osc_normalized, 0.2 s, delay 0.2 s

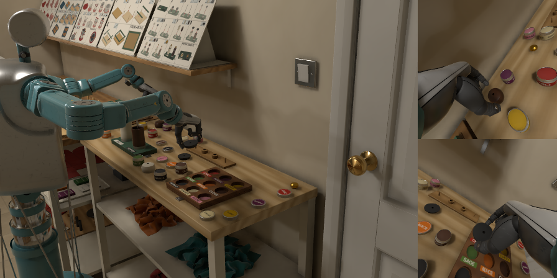R 491 -392 147, 15 19 -97, 99 -4 15, 31, tips 15 15 124, 15 77 125, 6 44 65. L 664 240 85, -6 -14 -99, -90 43 0, 35, tips 14 -13 124, 15 -81 126, 6 -44 74. Base. Camera -211 -1596 656, 51 79 -34, 83 -55 -4

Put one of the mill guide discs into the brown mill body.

[-0.021, 0.285, 0.039, 0.002, 0.039, 0.008, 0.68, 0.000, 0.000, 0.000, 0.000, 0.000, 0.000, 0.000, 0.000, 0.000, 0.000, 0.000, 0.000, 0.000, 0.000, 0.000, 0.28, 0.000, 0.000, 0.000, 0.000, 0.000, 0.000, 0.000, 0.000, 0.000, 0.000, 0.000, 0.000]
